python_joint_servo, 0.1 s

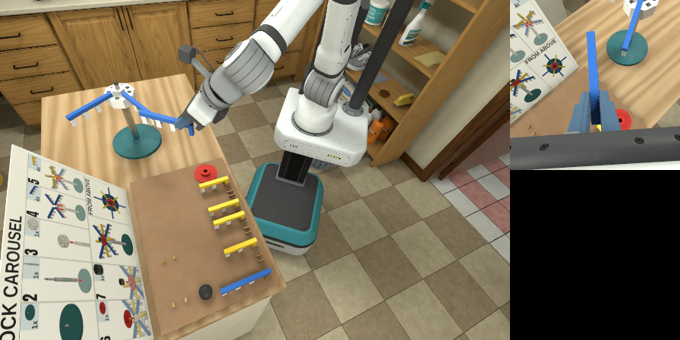R joints 20 9 104 -45 58 -90, 490 -303 1171, 2 -65 -76, -100 -3 0, 11. Torso joints 494. Base. Camera 892 -51 1605, -60 -10 -80, -28 96 9
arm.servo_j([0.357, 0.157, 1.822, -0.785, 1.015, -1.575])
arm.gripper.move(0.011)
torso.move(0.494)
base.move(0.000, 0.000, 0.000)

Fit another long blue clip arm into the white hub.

arm.servo_j([0.466, 0.157, 1.795, -0.783, 1.034, -1.597])
arm.gripper.move(0.000)
